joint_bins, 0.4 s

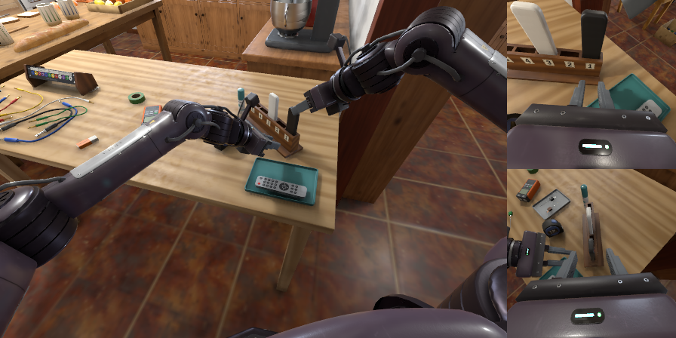R joints 79 79 -59 113 -68 -8 -73, 568 -322 997, 67 18 -72, 26 -97 0, 55. L joints 76 3 -77 66 -44 -1 -111, 579 -241 888, 20 -77 -60, -97 -26 0, 24. Torso joints 609. Camera 130 -29 1318, 63 -22 -74, -33 -95 0

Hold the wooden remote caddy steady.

126 126 127 126 130 126 127 127 127 122 126 119 131 129 126 55 128
